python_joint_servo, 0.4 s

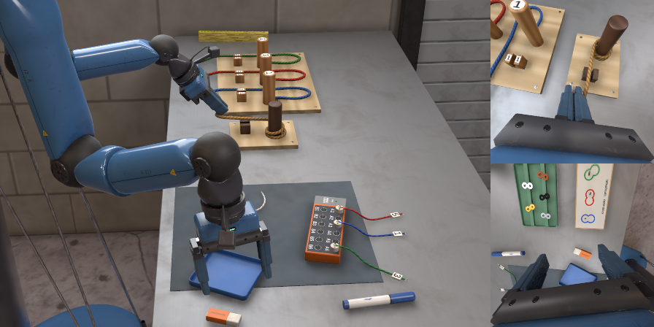R joints 46 7 109 0 -108 -138, 366 -512 996, 10 -10 -99, -99 -4 -10, 94. L joints 2 -14 108 2 -56 168, 488 222 915, 62 -1 -78, -13 -99 -9, 6. Torso joints 801. Base. Camera 190 -1369 1769, 19 82 -54, 97 -23 -1
right.servo_j([0.804, 0.119, 1.911, 0.004, -1.890, -2.407])
right.gripper.move(0.094)
left.servo_j([0.032, -0.239, 1.882, 0.036, -0.971, 2.940])
left.gripper.move(0.006)
torso.move(0.801)
base.move(0.000, 0.000, 0.000)

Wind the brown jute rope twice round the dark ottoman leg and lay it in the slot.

right.servo_j([0.805, 0.118, 1.912, 0.005, -1.890, -2.408])
left.servo_j([0.024, -0.256, 1.893, 0.053, -0.974, 2.927])
left.gripper.move(0.000)
